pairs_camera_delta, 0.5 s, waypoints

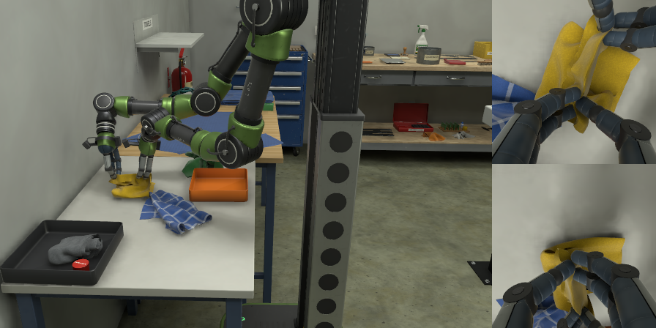R -455 35 1565, 11 92 36, 1 -37 93, 0, tips 0 -7 145, 12 6 147, -12 4 147. L -360 38 1563, -25 90 35, -32 -42 85, 0, tips 0 11 144, 12 0 146, -12 -2 146. Base. Camera 686, 1 -93 -37

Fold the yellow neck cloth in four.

R: position x=+1 y=+17 z=+43 rotation rx=+0.1 ry=+0.0 rz=+0.1 thumb thumb_x=+0 thumb_y=+21 thumb_z=-12 index index_x=+0 index_y=-17 index_z=-8 middle middle_x=+0 middle_y=-18 middle_z=-9 | L: position x=+2 y=+16 z=+43 rotation rx=+0.2 ry=+0.0 rz=+0.1 grip=+1 thumb thumb_x=+0 thumb_y=-19 thumb_z=-9 index index_x=+0 index_y=+14 index_z=-8 middle middle_x=+0 middle_y=+15 middle_z=-7 | base forward=+0 left=+0 turn_left=+0.0
